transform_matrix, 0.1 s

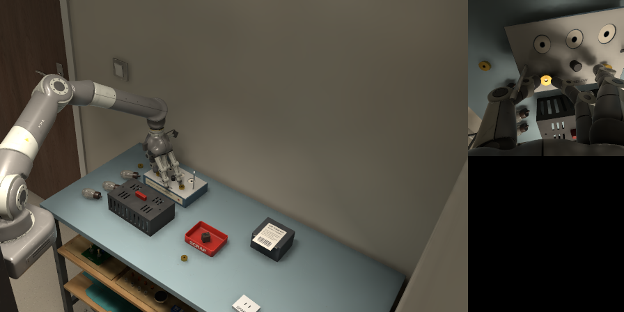R 719 -115 79, -3 -7 -100, -43 -90 7, 19, tips 0 -22 175, 30 96 176, 0 20 178, -30 95 176. Base. Camera -629 -861 1272, 77 25 -58, 37 -93 9
matrix: 0.900 -0.435 -0.029 0.719 -0.435 -0.898 -0.065 -0.115 0.003 0.071 -0.997 0.079; gripper: 0.019; thumb: 0.000 -0.022 0.175; index: 0.030 0.096 0.176; middle: 0.000 0.020 0.178; ring: -0.030 0.095 0.176
base: 0.000 0.000 0.000

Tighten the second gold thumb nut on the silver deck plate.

matrix: 0.998 -0.058 -0.002 0.719 -0.058 -0.996 -0.071 -0.115 0.003 0.071 -0.997 0.078; gripper: 0.025; thumb: 0.000 -0.027 0.175; index: 0.030 0.095 0.176; middle: 0.000 0.022 0.177
